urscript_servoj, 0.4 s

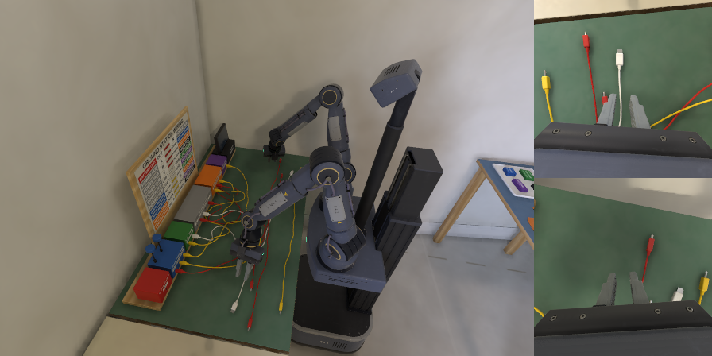R joints -4 18 -16 117 -58 43 103, 410 -379 66, 13 -40 -91, -95 -30 0, 22. L joints -40 27 -51 119 -38 38 101, 401 327 66, 9 41 -91, 98 -22 0, 22. Torso joints 398. Base. Camera 252 860 988, 11 -76 -65, -98 -18 4
servoj([-0.0723, 0.3120, -0.2860, 2.0408, -1.0085, 0.7590, 1.7980]) # right
rq_move(205) # right
servoj([-0.7060, 0.4760, -0.8839, 2.0780, -0.6700, 0.6679, 1.7689]) # left
rq_move(205) # left
set_torso([0.398])
set_base([0.000, 0.000, 0.0000])

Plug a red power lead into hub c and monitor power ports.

servoj([0.0578, 0.3013, -0.3865, 2.0054, -0.9783, 0.7182, 1.7980]) # right
servoj([-0.7424, 0.5130, -0.9278, 2.1214, -0.6040, 0.7027, 1.9401]) # left
set_base([0.000, 0.000, -0.0002])
